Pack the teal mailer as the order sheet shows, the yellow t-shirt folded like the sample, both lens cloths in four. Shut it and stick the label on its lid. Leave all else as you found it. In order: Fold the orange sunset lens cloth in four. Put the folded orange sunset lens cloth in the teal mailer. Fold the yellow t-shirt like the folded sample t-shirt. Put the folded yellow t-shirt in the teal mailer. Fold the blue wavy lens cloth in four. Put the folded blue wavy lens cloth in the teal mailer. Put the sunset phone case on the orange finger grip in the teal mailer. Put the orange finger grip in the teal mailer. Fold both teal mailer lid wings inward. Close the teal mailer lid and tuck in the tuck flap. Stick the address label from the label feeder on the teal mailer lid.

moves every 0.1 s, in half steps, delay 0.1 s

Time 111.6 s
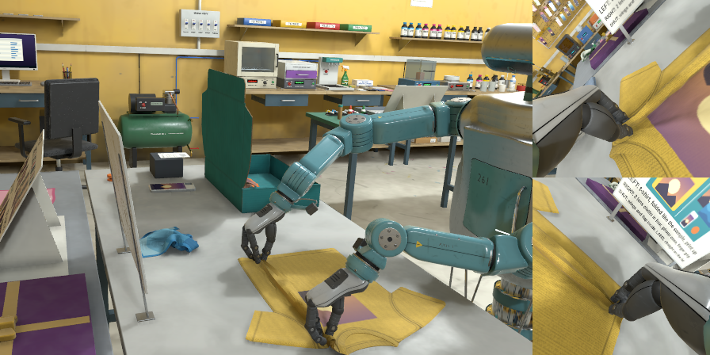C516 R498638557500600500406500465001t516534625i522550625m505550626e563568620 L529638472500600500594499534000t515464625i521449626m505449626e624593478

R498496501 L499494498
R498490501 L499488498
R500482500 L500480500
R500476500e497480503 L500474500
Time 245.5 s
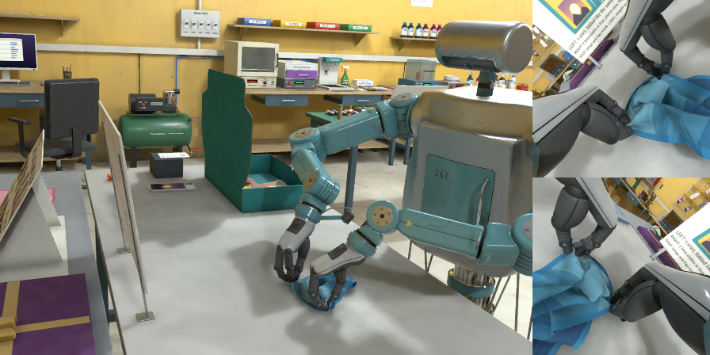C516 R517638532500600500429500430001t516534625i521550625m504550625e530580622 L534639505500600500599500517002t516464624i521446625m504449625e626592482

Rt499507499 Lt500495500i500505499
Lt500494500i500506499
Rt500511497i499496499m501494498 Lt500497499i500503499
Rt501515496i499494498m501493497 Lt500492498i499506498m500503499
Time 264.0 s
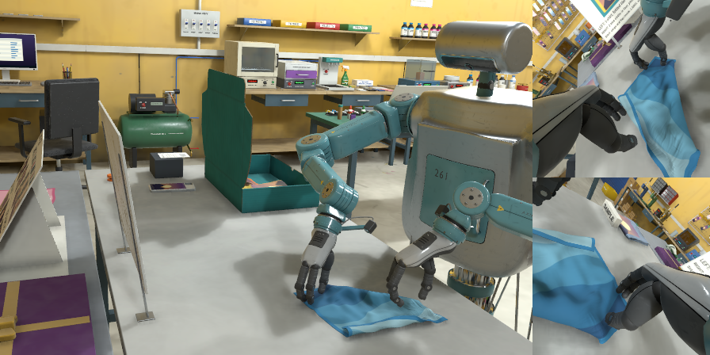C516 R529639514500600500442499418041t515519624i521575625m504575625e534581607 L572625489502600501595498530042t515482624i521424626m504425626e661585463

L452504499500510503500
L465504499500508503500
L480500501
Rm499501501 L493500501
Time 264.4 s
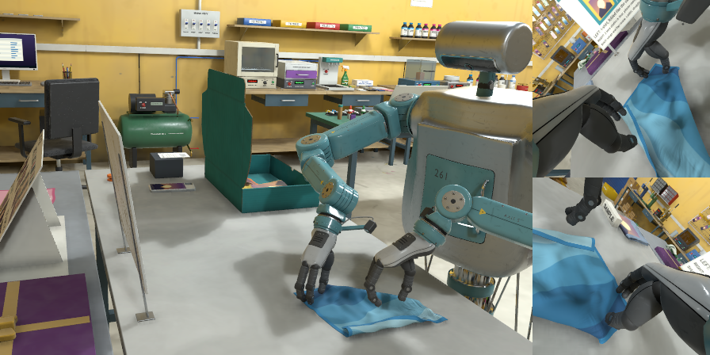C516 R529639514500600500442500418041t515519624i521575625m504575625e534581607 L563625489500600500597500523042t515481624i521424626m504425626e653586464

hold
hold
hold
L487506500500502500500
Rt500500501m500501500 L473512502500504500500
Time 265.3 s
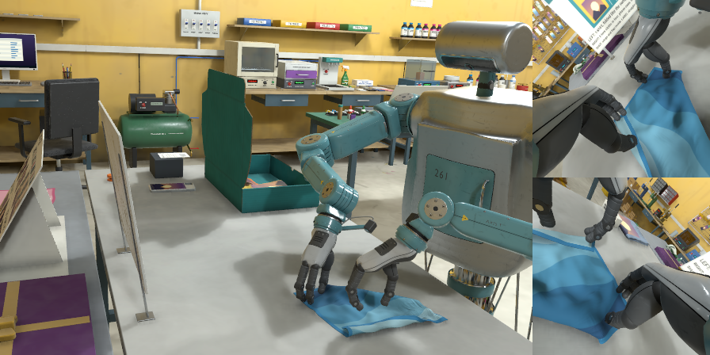C516 R529638514500600500442500418042t515519625i521575625m504576625e534581606 L554629490500600500598500518042t515481624i521424626m504425626e646587467

L472528501
L479530500
L486528499
L492524499
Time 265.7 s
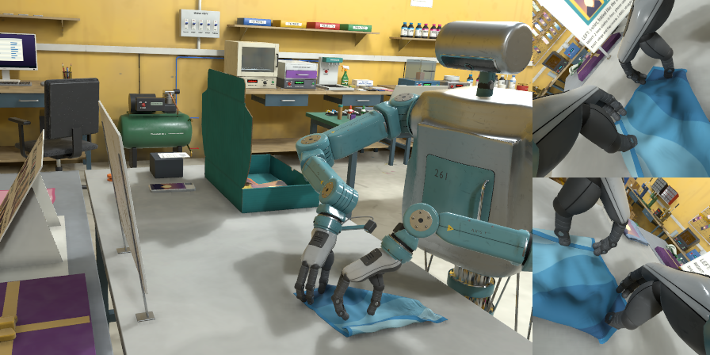C516 R529638514500600500442500418042t515519625i521575625m504575625e534581606 L548635490501600500599499517042t515481624i521424626m504424626e641590470

L499514493
L504506486
Rm499499500 L507502478
L511502472
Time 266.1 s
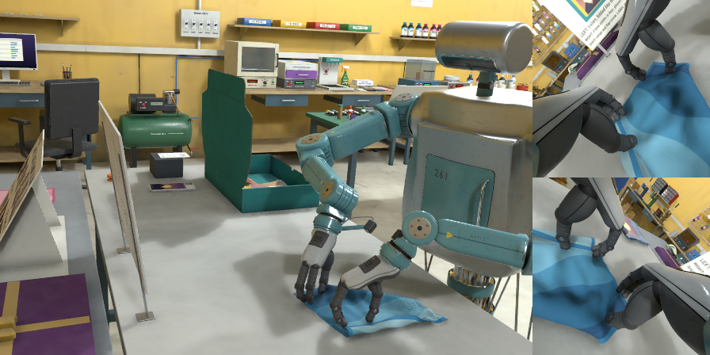C516 R529638514500600500442500418042t515519625i521575625m504575625e534581606 L548638488500600500599500517042t515481624i521424626m504424626e641591471

L512502468e517488486
Rt500499499 L512500468
L512500468
L514500470500502500500
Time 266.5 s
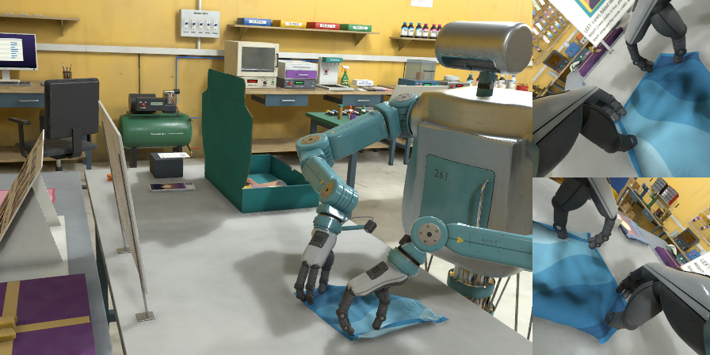C516 R529638514500600500442500418041t515519624i521575625m504575625e534581606 L550638482500600500599500517042t515481624i521424626m504425626e645589469

Rm501500500 L515500469
Rm501501500 L514500467500500500500
Rt500500501 L516502466
Rt500501501 L514500467
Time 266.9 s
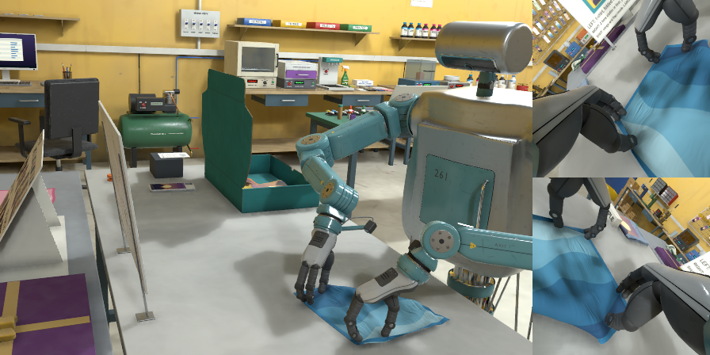C516 R529639514499600499442499418042t515518624i521575625m504575625e534581607 L553638475500600500599500516042t515481624i521424626m504425625e649588467

L514500470
Ri500499500 L511500475
L509502479
L507500484
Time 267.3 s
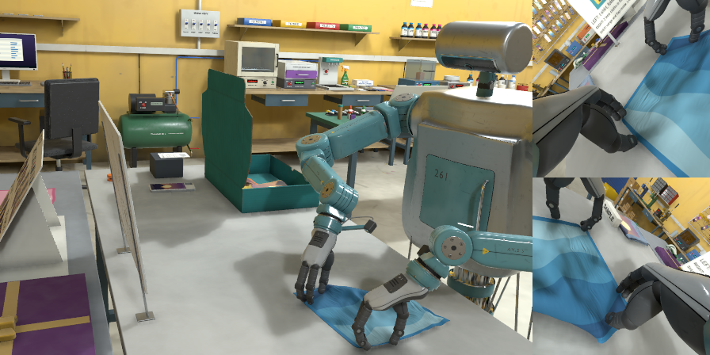C516 R529638514500600500442500418042t515519625i521575625m504575625e534581607 L556638469500600500599500517042t515481624i521425626m504425625e652586465

L504488489
Ri500501500 L502474493
L500466497
Rm499500500 L500468500
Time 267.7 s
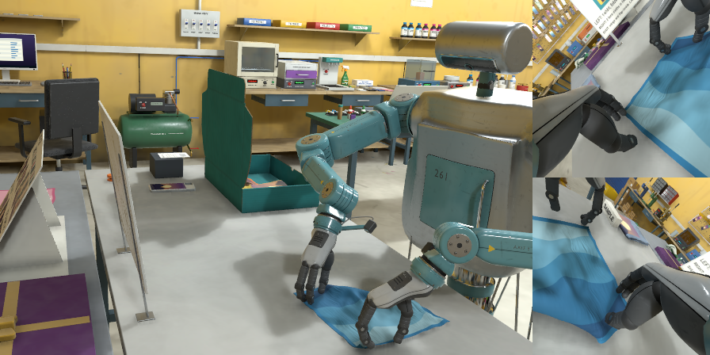C516 R529638514500600500442500418041t515519625i521575625m504575625e534581606 L557635467500600500599500517042t515481624i521425626m504425625e653585464

L497476505
L492486515
L488494526
L486496530
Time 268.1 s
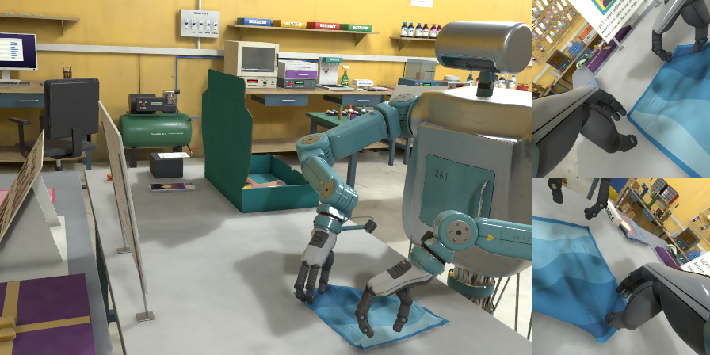C516 R529638514500600500442500418042t515519625i521575625m504575625e534581606 L556630469500600500599500517042t515481624i521425626m504425625e652583464

Ri500499500 L486498530
Rm501500500 L489498525
L493498514
hold
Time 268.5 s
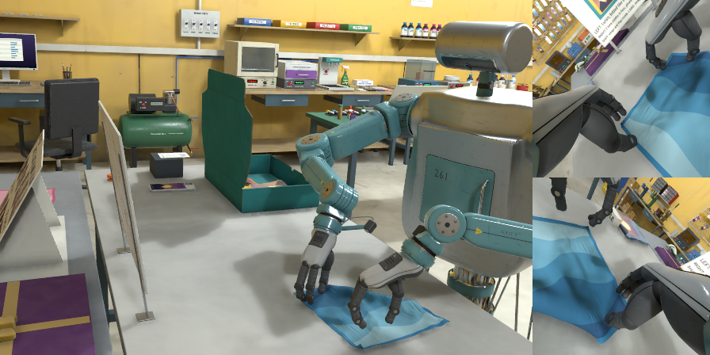C516 R529638514500600500442500418041t515519625i521575625m504575625e534581606 L554629475500600500599500517042t515481624i521425626m504425625e649584465

Rt500499499
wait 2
L493512501500506500500
Ri499501500m499500500 L486522502500514500500
Rt500500501 L483528504500518500500
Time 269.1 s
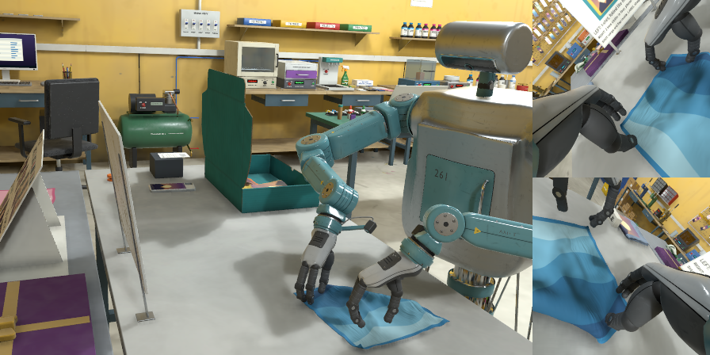C516 R529639514500600500442499418042t515518624i521575625m504575625e534581607 L553630475500600500599500515042t515481624i521425626m504425625e648585465

L484528503500516500500
Rt500501501m500500501 L488526502500510500500
Ri501500500 L493520501e494500502
L497514500500502500500
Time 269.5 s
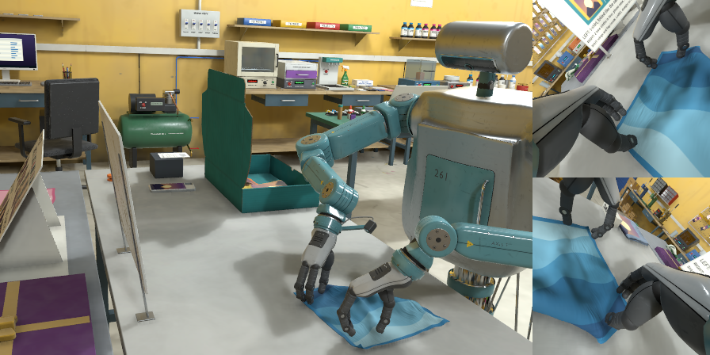C516 R529638514500600500442499418042t515518624i520575625m504575625e534581607 L550636476500600500600500504042t515481624i521425626m504425625e646586467

L497512500
L498510501500502500500
Rm501501500 L498508501
L499504498
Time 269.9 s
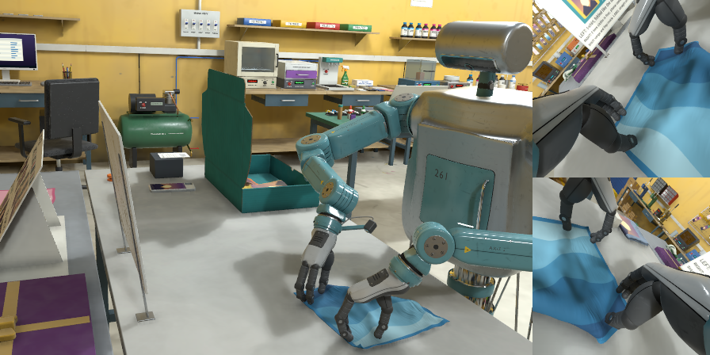C516 R529638514500600500442499418041t515519625i521575625m504575626e534581607 L549638476500600500600500503042t515481624i521425626m504425625e645586467

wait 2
Rt500504500i500498500m500497500 Lt500496500i500504500m500503500
Rt500506500i500495500m499495500 Lt500494500i500506500m500505500
Li500507500m500505500
Rt500506500i500495500m500495500 Lt500496500i500507500m500505500
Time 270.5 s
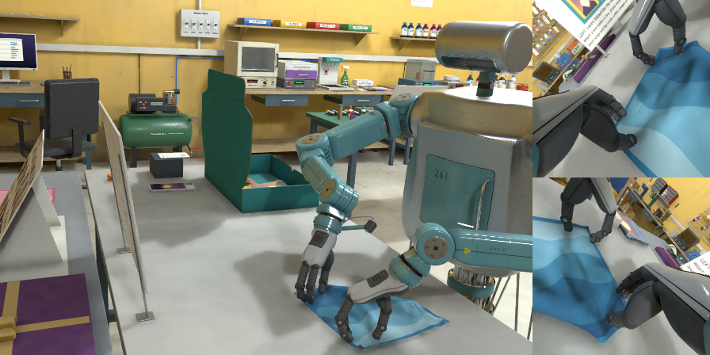C516 R529638514500600500442500418039t515520625i521574625m505574625e534581606 L549639476500600500600500503038t515480624i521426626m504426625e645586467

Rt500505500i500495500m500495500 Lt500496500i500507500m500505500
Rt500505500i500495500m500495500 Li500507499m500505500
Rt500506500i500495500m500495500 Lt500496500i500508499m500505500
Rt500506500i500495500m500494500 Lt500496500i500507499m500505500
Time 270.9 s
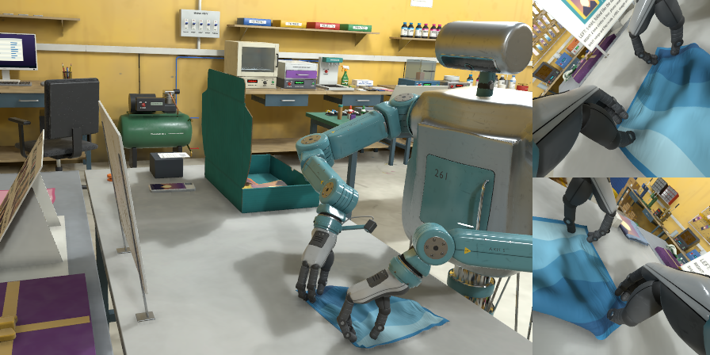C516 R530638514500600500442500418026t515526625i521567625m504567626e534581606 L549639476500600500600500503025t515474624i522435626m504433625e645586467

Rt500506500i500495500m500495500 Lt500496500m500505500
Rt500506500i500495500m500494500 Lt500496500i499505500m500505500
Rt500506500i500495500m500494500 Lt499496500i499504500m500505500
Rt500506500i500494500m500494500 Lt499496500i500505500m500505500
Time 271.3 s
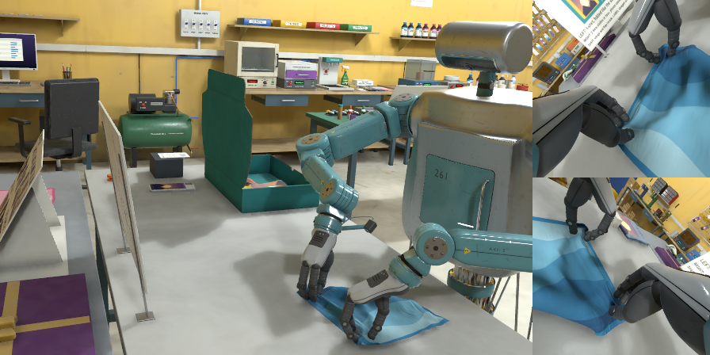C516 R530638514500600500442500418014t515532625i521562626m504561626e534581606 L549639476500600500600500503014t516469624i521441625m504440625e645587467

Rt500507500i500494500m500494500 Lt500495500i500506500m500505500
Rt500507499i500493499m500494499 Lt500495500i500506500m500505500
Rt500509499i500493499m500498499 Lt500495500i500507499m500505500
Rt499504499i499493500 Lt500495500i500507498m500506500
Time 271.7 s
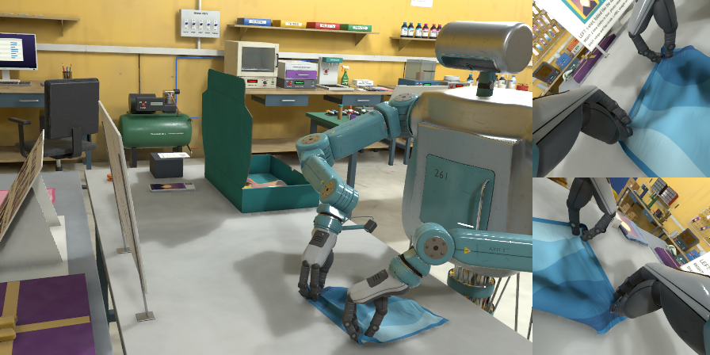C516 R530638514500600499442499418004t516537626i522556626m504557627e534581606 L549639476500600500600500503003t515464624i521446626m504446626e645586467

Lt500495500m500506500
Rt500506498i499496498m500497499 Lt500494500
Rt501511497i499493497m500495499 Lt500494498m501502498
Rt501517494i499491496m500494498 Lt501488496i498508497m501504497
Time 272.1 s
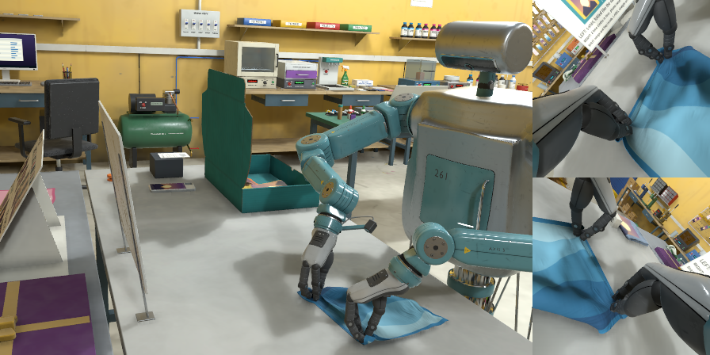C516 R530638514500600499442499418000t515539625i521553626m504555625e534581606 L549638476500600500600500503000t515463626i522449626m504450627e645586467

Rt501518494i499490496m501494498 Lt501483494i498512496m501506497
Ri499490496 Lm500507497
Ri499490496
Rt501518494i499490496m500496498 Lt501482494
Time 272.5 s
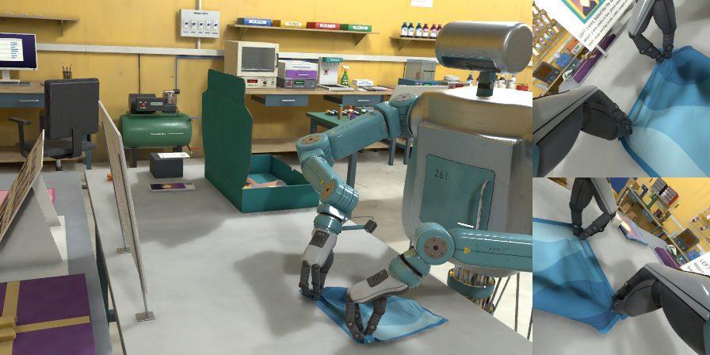C516 R530638514500600499442499418000t515539625i521552626m505551625e534581606 L549639476500600500600500503000t515462625i522450625m504451626e645586467

Lt502482494i498510496
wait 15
R500502503 L500500500
R501498504502498499500 L501496502500498500500
R501492504502496499500 L501490504500496500500
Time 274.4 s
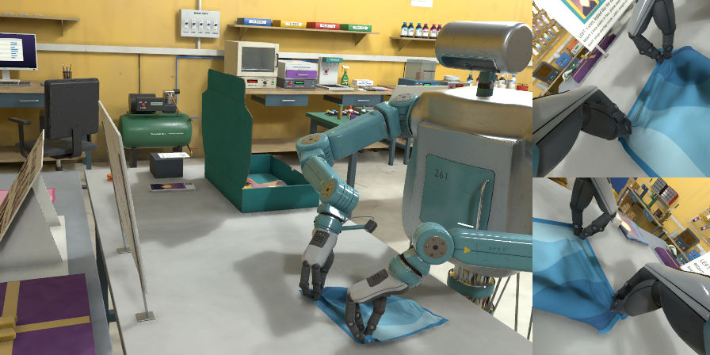C516 R530638514500600500442500418000t515539626i521552626m504551625e534581606 L549638476500600500600500503000t514462625i520452625m503451626e645586467

R503486503500496500500 L502484506500496500500
R503482503500496500500 L502480509500496500500
R501478502 L502478509
R500472503 L499472508
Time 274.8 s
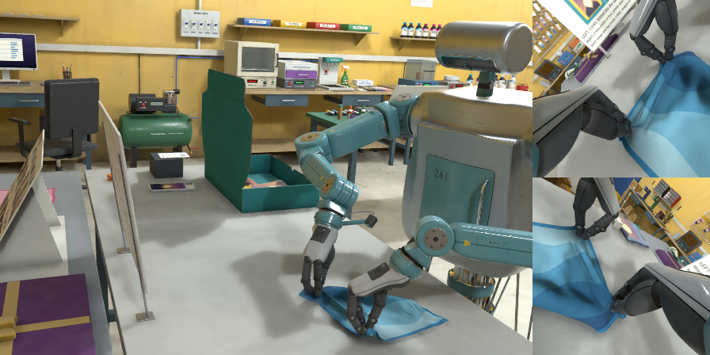C516 R530635515500600500445500417000t515539626i521552626m504551625e533580607 L550635478500600500600500506000t514460625i520454624m503451626e645586467

R497466505 L499466508
R496458508 L498456513
R496452508 L499452514
R496448511e487468509 L497448515
